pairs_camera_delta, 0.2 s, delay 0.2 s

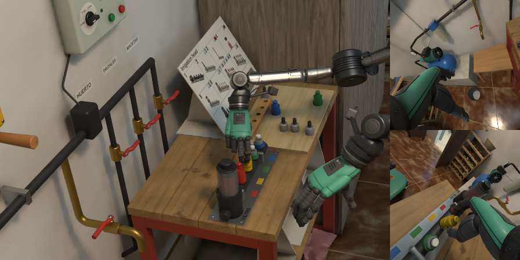R 151 74 1920, 8 84 54, -10 54 -83, 32, tips 15 23 124, 23 71 126, 6 70 125, -10 41 66, -21 39 59. L 275 167 1345, 12 84 54, 98 -18 7, 96, tips 15 12 123, 21 -106 124, 4 -106 125, -13 -107 122, -28 -104 102. Base. Camera 1970, -11 -83 -54

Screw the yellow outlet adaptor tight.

R: position x=+1 y=+0 z=+0 rotation rx=-0.1 ry=+0.0 rz=-0.3 grip=-4 thumb thumb_x=+0 thumb_y=+3 thumb_z=+0 index index_x=+0 index_y=-4 index_z=+0 middle middle_x=+0 middle_y=-3 middle_z=+0 ring ring_x=+0 ring_y=-1 ring_z=+0 little little_x=+0 little_y=+0 little_z=+0 | L: position x=+1 y=-1 z=+0 | base forward=+0 left=+0 turn_left=+0.0
